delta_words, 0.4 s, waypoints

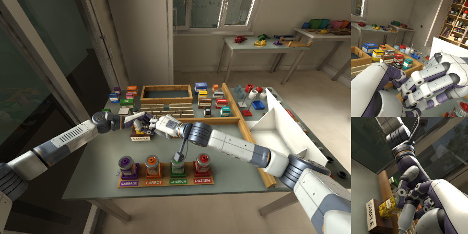R -72 506 398, -34 84 42, -80 -49 34, 61, tips 15 8 124, 24 84 125, 7 84 125, -10 43 56, -22 42 51. L -94 500 408, 79 51 -33, -49 22 -84, 25, tips 15 -27 124, 24 -67 125, 6 -68 125, -10 -40 66, -21 -39 60. Base. Camera 699, 0 72 70, 100 0 0

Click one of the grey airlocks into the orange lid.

R right 0 close 15t500512499i500495500m500493499r500500500l500500500 L right 3 down 2 near 2 close 21t502485496i499507498m500506498r500500497l500500497 B500500500
